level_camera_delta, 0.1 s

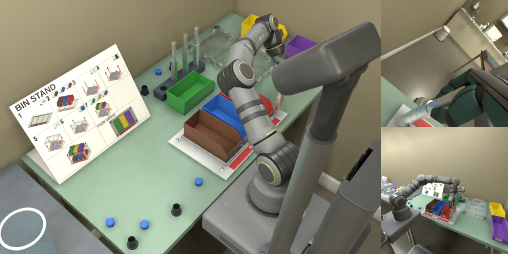R 340 975 1098, 0 100 1, 70 0 -72, 12, tips 13 25 104, 18 50 106, 4 48 105. Base. Camera 1146, 1 74 67, 100 -1 0

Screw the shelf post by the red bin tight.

R499499500499530500488t502511497i499489496m500496498 B500500500
